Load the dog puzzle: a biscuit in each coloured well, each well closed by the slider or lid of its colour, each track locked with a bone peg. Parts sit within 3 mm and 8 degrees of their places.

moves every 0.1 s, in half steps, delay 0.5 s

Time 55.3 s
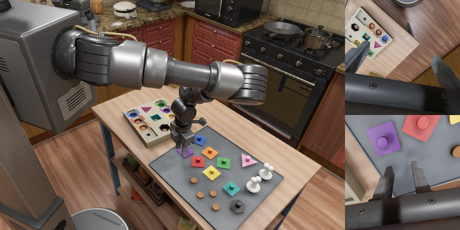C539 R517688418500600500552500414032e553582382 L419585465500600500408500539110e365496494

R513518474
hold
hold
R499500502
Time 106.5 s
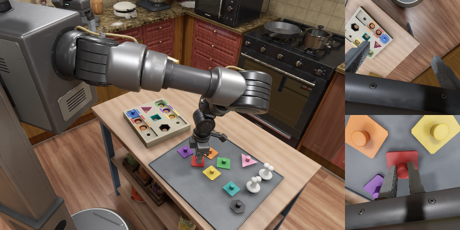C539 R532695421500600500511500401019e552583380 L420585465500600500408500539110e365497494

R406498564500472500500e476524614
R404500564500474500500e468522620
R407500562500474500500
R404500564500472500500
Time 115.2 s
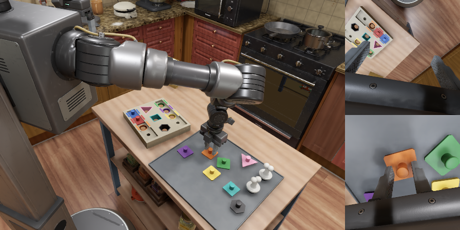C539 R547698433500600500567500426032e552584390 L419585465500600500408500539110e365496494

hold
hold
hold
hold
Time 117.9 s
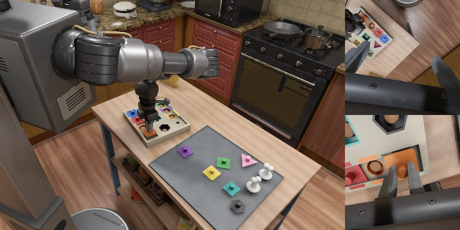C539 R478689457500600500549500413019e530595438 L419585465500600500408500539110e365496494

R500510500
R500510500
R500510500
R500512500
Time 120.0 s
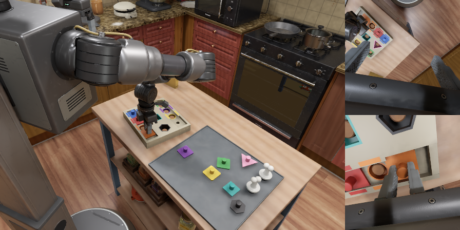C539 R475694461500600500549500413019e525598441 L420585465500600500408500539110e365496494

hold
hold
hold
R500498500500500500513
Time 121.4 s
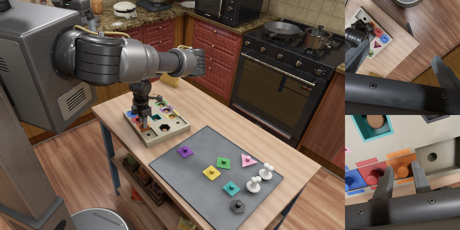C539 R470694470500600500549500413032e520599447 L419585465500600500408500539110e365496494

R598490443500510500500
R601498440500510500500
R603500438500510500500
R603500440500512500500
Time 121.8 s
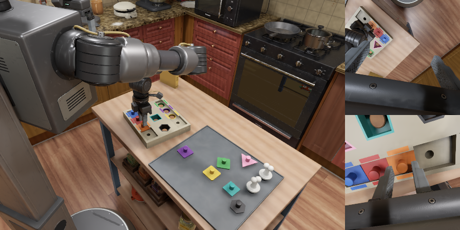C539 R473688468500600500548500412032e525594444 L419585465500600500408500539110e365496494

R600500442500512500500e552474396
R600500442500512500500
R603500440500512500500
R603500440500510500500
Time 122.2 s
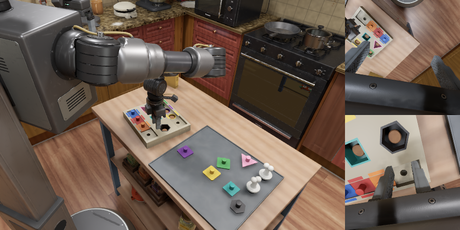C539 R492686457500600500542500409032e540590426 L420585465500600500408500539110e365496494

R603500440500510500500
R601500440500512500500
R603500440500512500500
R600498442500512500500e506472429
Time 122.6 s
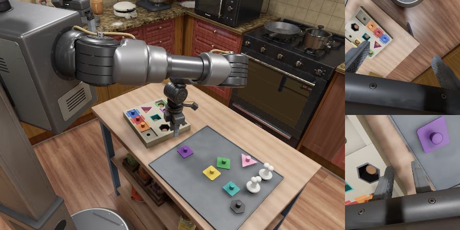C539 R512686446500600500535500406032e549585405 L419585465500600500408500539110e365497494

R600498442500512500500
R595500445501510498500
R586504448499510498500
R566510462500510500500
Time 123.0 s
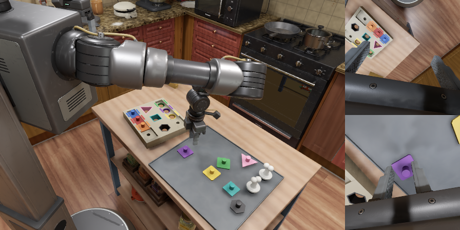C539 R533686434500600500527500404032e553581386 L420585465500600500408500539110e365496494

R539520477500510500500
R517522490
hold
hold
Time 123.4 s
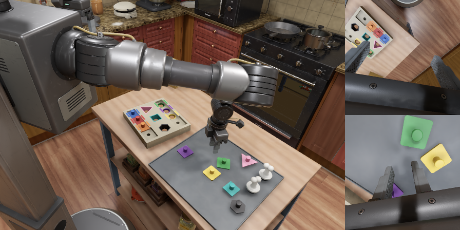C539 R553686423500600500520500402032e553577375 L419585465500600500408500539110e365496494

R500498500500502500500
hold
R500500500
R499504502
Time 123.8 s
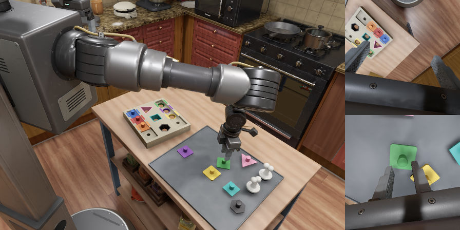C539 R560690419500600500515500401032e553578374 L420585465500600500408500539110e365496494

R499520502
R500536500
R499542498
R498534499
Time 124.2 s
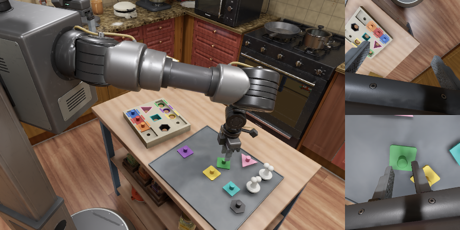C539 R560690419500600500514500401032e553578374 L419585465500600500408500539110e365496494

R499520498
R500506500
hold
hold
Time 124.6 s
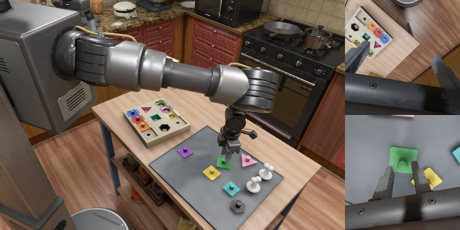C539 R561695419500600500514500401032e553581377 L419585465500600500408500539110e365496494

hold
R500500500500500500468
hold
hold
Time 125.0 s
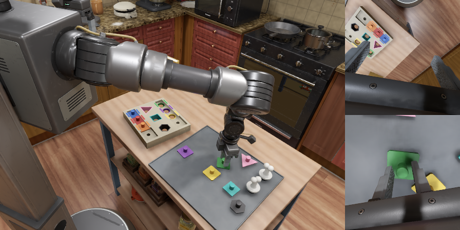C539 R560698419500600500514500401032e552583378 L419585465500600500408500539110e365496494

hold
hold
hold
R497482503
R491464510500496500500
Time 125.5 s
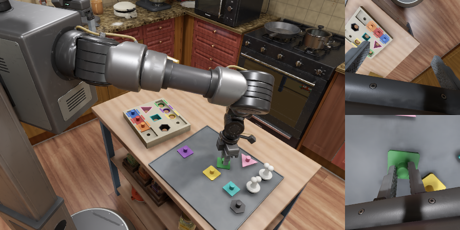C539 R561698419500600500514500401020e552583378 L419585465500600500408500539110e365496494

R475450533500488500500
R457450555500478500500
R443460576500472500500
R436474584498472499500e500498568
R433488590500472500500e497504582
R432496592500472500500
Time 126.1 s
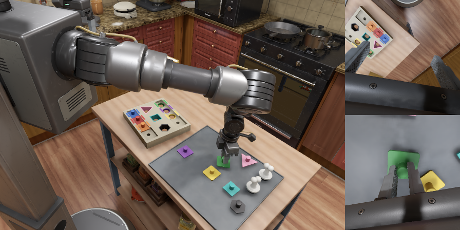C539 R559694420500600500516500401019e553580377 L420585465500600500408500539110e365496494

R431500587500472500500
R431498587500472500500
R431498589500470500500
R431500589500472500500
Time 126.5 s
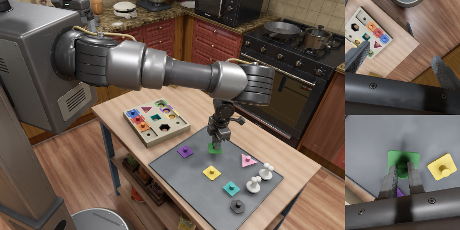C539 R548687435500600500533500406019e553579389 L419584465500600500408500539110e365496494

R431502589500472500500
R431502589500472500500e460508597
R439504581500472500500e460502587
R449506567500472500500
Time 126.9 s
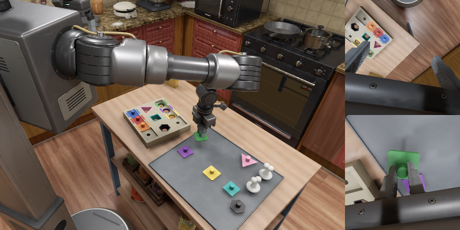C539 R534686452500600500551500414019e549583407 L419585465500600500408500539110e365496494

R463510546500476500500
R475510531502480501500
R488508513
hold
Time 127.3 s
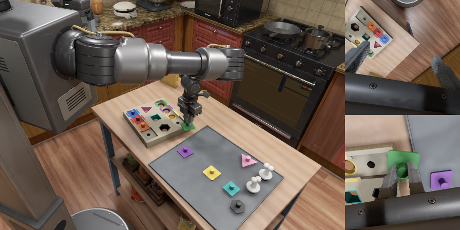C539 R520687470500600500567500426019e541585426 L419585465500600500408500539110e365496494

R500500500500500500500
hold
hold
R500502500
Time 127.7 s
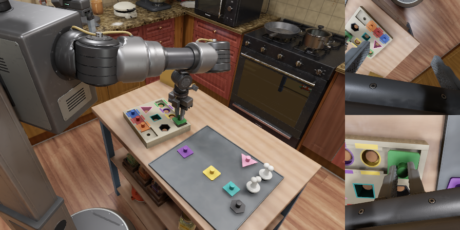C539 R513689479500600500578500437019e536586433 L419585465500600500408500539110e365496493

R500506500
R501510498
R501512498
R500512500
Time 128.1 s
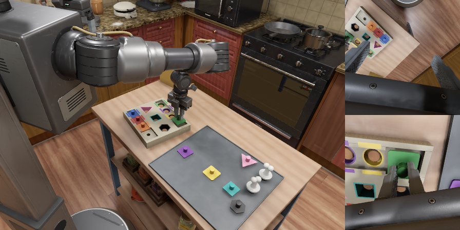C539 R513689479500600500578500438019e536586433 L419585465500600500408500539110e365496494

R500512500
R500510500
R500510500
R500508500
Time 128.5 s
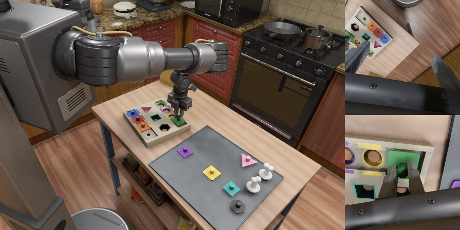C539 R513690479500600500578500438019e536587433 L419585465500600500408500539110e365497494

hold
hold
hold
R490500514
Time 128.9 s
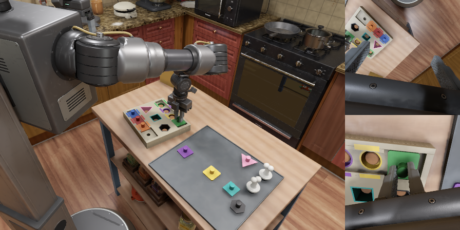C539 R513693479500600500578500438019e535589434 L419585465500600500408500539110e365496494

R480500530
R467500553
R457500569
R449498582
R447498583
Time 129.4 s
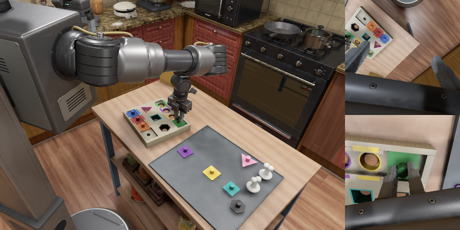C539 R513694479500600500578500438019e535589434 L419585465500600500408500539110e365496494

R448498586
R449500584
R453500575
R460500564
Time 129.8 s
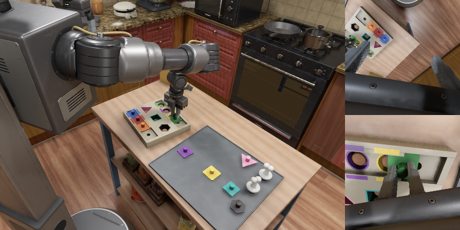C539 R506694490500600500578500438019e525591445 L419585465500600500408500539110e365496493

R471498546
R479498532
R492498514
hold
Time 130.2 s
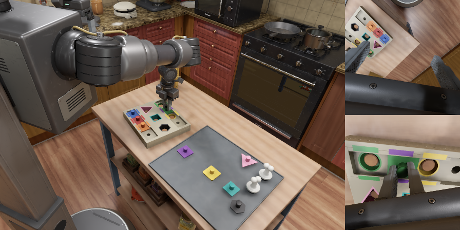C539 R496694507500600500578500438019e509593458 L419585465500600500408500539110e365496493

R502500501
R500500500
hold
R498500499500500500513
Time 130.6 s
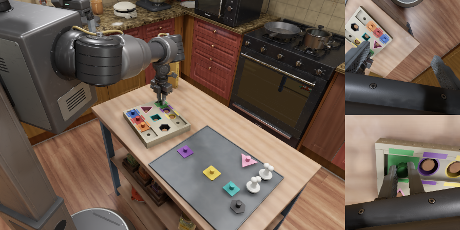C539 R490694515500600500578500438019e499593463 L419585465500600500408500539110e365496493

R500500500
hold
hold
hold
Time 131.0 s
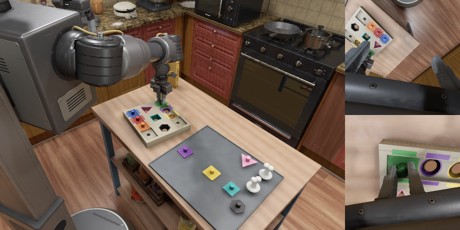C539 R490694515500600500578500438019e499593463 L419585465500600500408500539110e365496494

R500498500
R501486498
R501468498
R507460481
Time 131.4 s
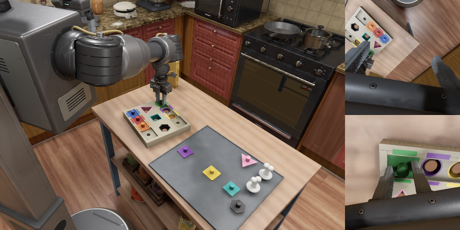C539 R490694515500600500578500438032e499593463 L419585465500600500408500539110e365497494

R518464449500502500500
R530478419500504500500e593478444
R536490402500504500500
R538498394500506500500
R537500392
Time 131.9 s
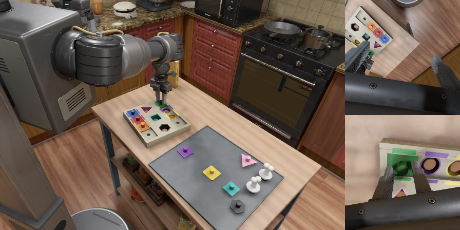C539 R490690515500600500578500438032e503590462 L419585465500600500408500539110e365497494

R537500392498506501500
R535500391498506501500
R537500392
R536500394500504500500
